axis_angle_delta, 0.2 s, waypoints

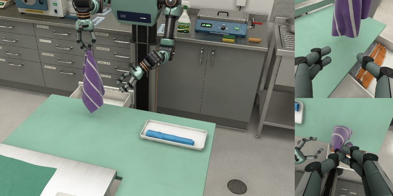R 694 -57 1234, 11 4 -99, 28 -96 -1, 0, tips 0 -7 144, 12 3 147, -12 1 145. L 622 90 997, 54 -64 -56, -76 -64 0, 51, tips 0 35 146, 12 -34 147, -12 -34 147. Base. Camera 1994 646 1884, -80 -24 -55, -29 96 1

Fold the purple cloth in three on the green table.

right thumb: 0.0 2.3 -1.4; index: 0.0 -2.1 -1.2; middle: 0.0 -1.6 -0.9
left position: 0.0 0.0 0.0; gripper: 5.1; thumb: 0.0 0.0 0.0; index: 0.0 0.0 0.0; middle: 0.0 0.0 0.0
base: 0.0 0.0 0.0
